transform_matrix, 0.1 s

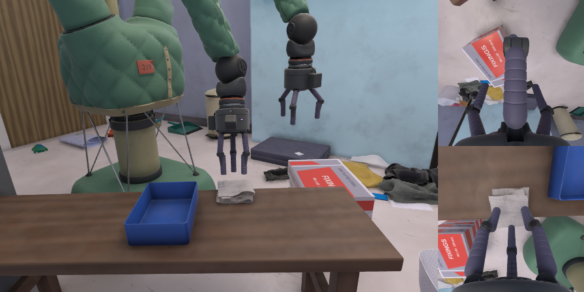R 548 -116 397, 16 -25 -95, -44 -88 16, 43. L 610 131 472, 0 0 -100, -78 -63 0, 102. Camera 897 -624 674, -58 75 -33, 80 60 -5
right matrix: 0.881 -0.445 0.164 0.548 -0.399 -0.882 -0.251 -0.116 0.256 0.156 -0.954 0.397; gripper: 0.043
left matrix: 0.631 -0.776 -0.003 0.610 -0.776 -0.631 0.002 0.131 -0.004 0.001 -1.000 0.472; gripper: 0.102

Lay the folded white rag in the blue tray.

right matrix: 0.823 -0.479 0.306 0.539 -0.315 -0.832 -0.456 -0.101 0.473 0.279 -0.836 0.390
left matrix: 0.631 -0.776 -0.003 0.610 -0.776 -0.631 0.002 0.130 -0.004 0.001 -1.000 0.471
